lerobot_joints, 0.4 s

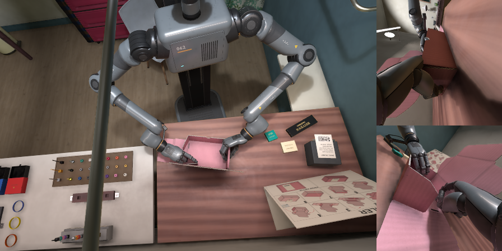R joints -5 62 -34 120 61 -11 -17, 477 -170 822, 33 35 -88, 62 62 48, 0, tips 35 77 95, 30 110 120, 6 40 65, -13 38 59. L joints 30 59 -64 115 78 -11 -74, 510 42 826, 63 -33 -71, 23 94 -24, 4, tips 12 -35 122, 24 -54 123, 6 -58 124, -14 -63 122. Torso joints 671. Base. Camera 692 -101 1858, -35 -2 -94, 22 97 -10
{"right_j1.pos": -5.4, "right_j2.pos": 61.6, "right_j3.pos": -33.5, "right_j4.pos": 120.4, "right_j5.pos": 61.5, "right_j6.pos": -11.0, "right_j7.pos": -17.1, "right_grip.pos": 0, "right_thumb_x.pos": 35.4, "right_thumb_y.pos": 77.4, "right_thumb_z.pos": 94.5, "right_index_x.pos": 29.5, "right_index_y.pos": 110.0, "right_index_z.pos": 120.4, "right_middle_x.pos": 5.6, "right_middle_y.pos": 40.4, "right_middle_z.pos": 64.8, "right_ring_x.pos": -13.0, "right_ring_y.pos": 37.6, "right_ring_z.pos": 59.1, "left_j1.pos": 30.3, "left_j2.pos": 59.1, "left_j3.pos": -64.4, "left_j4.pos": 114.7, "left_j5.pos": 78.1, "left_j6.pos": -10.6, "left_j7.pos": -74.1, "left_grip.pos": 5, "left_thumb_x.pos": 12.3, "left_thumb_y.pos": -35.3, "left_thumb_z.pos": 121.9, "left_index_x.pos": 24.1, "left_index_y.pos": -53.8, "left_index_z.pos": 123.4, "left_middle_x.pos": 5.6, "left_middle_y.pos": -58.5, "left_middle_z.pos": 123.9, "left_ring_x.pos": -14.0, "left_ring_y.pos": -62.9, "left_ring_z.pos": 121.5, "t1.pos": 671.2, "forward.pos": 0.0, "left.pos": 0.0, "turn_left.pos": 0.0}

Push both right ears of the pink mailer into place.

{"right_j1.pos": -5.4, "right_j2.pos": 62.4, "right_j3.pos": -33.4, "right_j4.pos": 120.2, "right_j5.pos": 62.5, "right_j6.pos": -10.7, "right_j7.pos": -17.8, "right_grip.pos": 0, "right_thumb_x.pos": 35.5, "right_thumb_y.pos": 77.8, "right_thumb_z.pos": 94.5, "right_index_x.pos": 29.9, "right_index_y.pos": 110.3, "right_index_z.pos": 120.5, "right_middle_x.pos": 5.6, "right_middle_y.pos": 40.0, "right_middle_z.pos": 64.8, "right_ring_x.pos": -13.3, "right_ring_y.pos": 37.6, "right_ring_z.pos": 59.8, "left_j1.pos": 31.7, "left_j2.pos": 58.1, "left_j3.pos": -66.9, "left_j4.pos": 112.2, "left_j5.pos": 84.0, "left_j6.pos": -8.9, "left_j7.pos": -80.0, "left_grip.pos": 0, "left_thumb_x.pos": 18.2, "left_thumb_y.pos": -49.6, "left_thumb_z.pos": 117.7, "left_index_x.pos": 24.1, "left_index_y.pos": -47.4, "left_index_z.pos": 120.7, "left_middle_x.pos": 5.6, "left_middle_y.pos": -54.0, "left_middle_z.pos": 122.9, "left_ring_x.pos": -14.0, "left_ring_y.pos": -58.8, "left_ring_z.pos": 120.5, "t1.pos": 670.7, "forward.pos": -0.1, "left.pos": 0.0, "turn_left.pos": 0.0}
